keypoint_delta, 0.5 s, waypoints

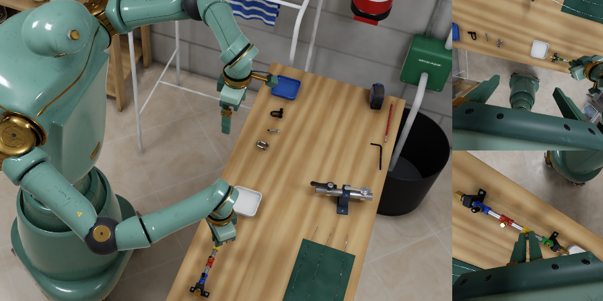R 47 1592 896, 0 100 0, -40 0 91, 8. L 79 1334 1123, 0 100 0, -34 0 -94, 110. Camera 1656, 4 80 60, 100 -4 0

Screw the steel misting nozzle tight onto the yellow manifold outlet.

R499501500488499506514499495 L500500500
